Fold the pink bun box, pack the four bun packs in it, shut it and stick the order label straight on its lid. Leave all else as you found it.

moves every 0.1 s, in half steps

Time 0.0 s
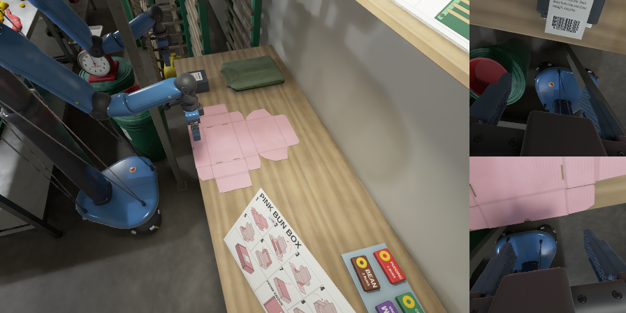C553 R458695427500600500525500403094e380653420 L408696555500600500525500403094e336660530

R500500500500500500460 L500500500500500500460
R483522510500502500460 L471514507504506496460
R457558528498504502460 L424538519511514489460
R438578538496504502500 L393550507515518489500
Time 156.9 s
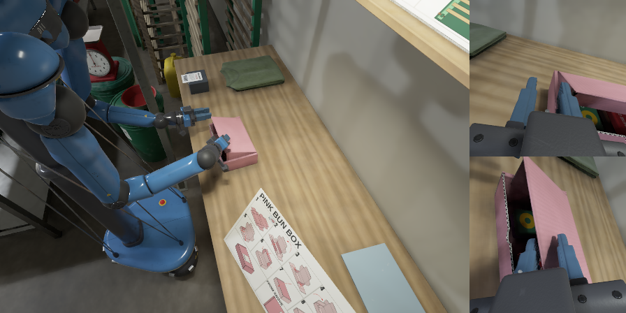C553 R487716432526550583572433518028e401685349 L469713472594510532533496406030e339679452

R494524497501500492518
R496514497503500496500
hold
hold
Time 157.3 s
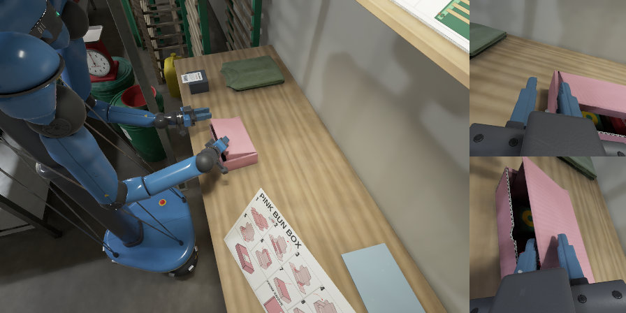C553 R487718432527548583570430517036e399685348 L469713473594510532533496406030e339679452

R500502500
hold
R502500500498500502500 L496500501498498502500
R503502496493498509500 L473504504491492507500
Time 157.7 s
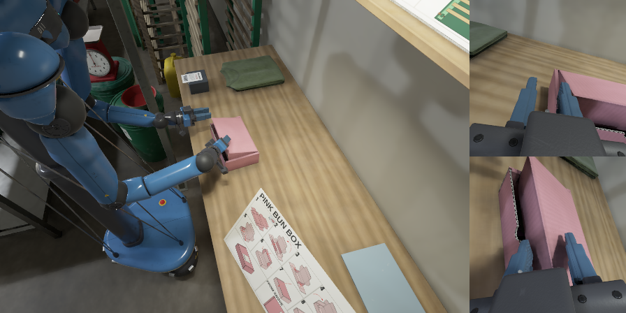C553 R487718432527549583570431517046e399685348 L469713473594511533533495406030e339679453

R506502491489494518500 L451508504482486511500
R504502488486494526500 L439512504477484517500
R494498489484496540500 L435524502474484522500
R485492492482498552500 L436534496469484528500
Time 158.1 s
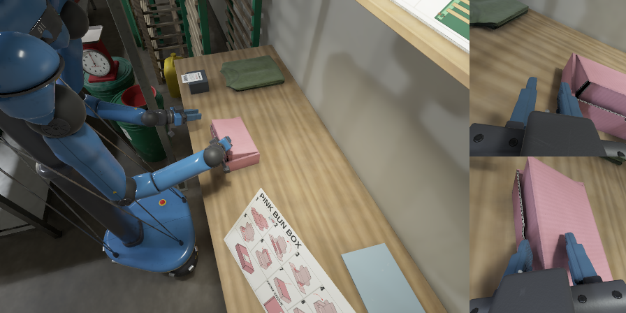C553 R487718430513561579582449526047e406685351 L456716473587528540545485412030e329675456

R481494491482500552500 L439538490465484531500
R479500493485500544500 L442538485464484533500
R479512495489500533500 L445536479464486533500
R483520495493500521500 L448532473465486531500
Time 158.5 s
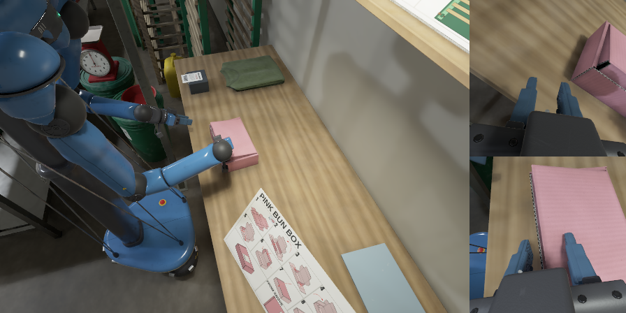C553 R482718428490570571594483530046e414684355 L441725470570562536561475425030e324672460

R490524496496500510500 L452524468465486529500
R496526499 L455518466463486531500
R498524500 L457512463463486531500
R500520500 L460504459463484529500
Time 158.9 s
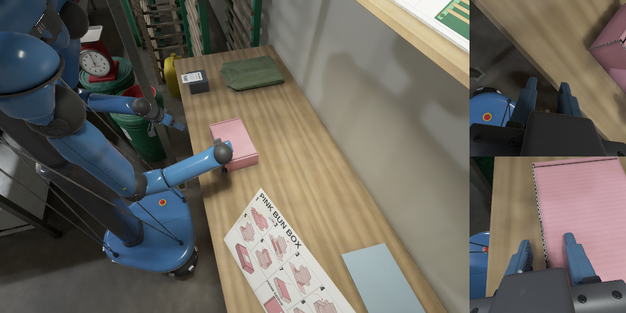C553 R481723428488570570594486530046e415684355 L432728463553581524573472437030e323671460

R500514500 L464494460463482527500
R500500500 L466484460463480527500
R500476500 L467476462463480527500
R504450499498502502486 L475472468468480525500
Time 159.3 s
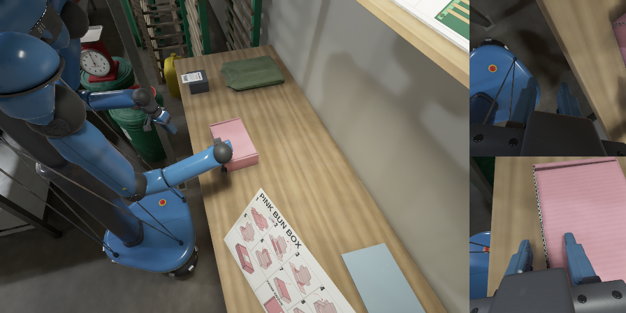C553 R481720428488570570594486530045e414684355 L423724453530595503587474458030e325673456

R519446495495510503500 L487482482481488515500
R534458491489522504500
R557476483483540507500
R574488477478554509500
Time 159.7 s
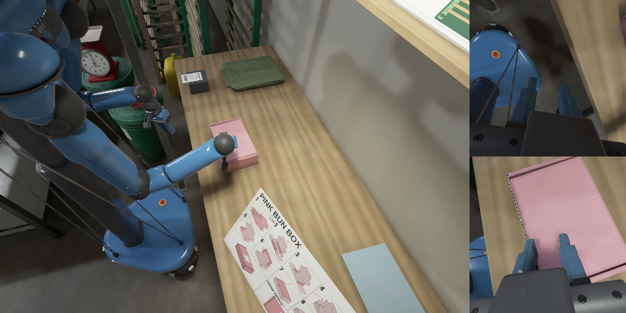C553 R491713425500577564599493508032e418684356 L422723451526597499589476462030e327674455

R573494473478560511500
R565494472482564511500 L500500500
R555496472484564512500
R545496473486564510500
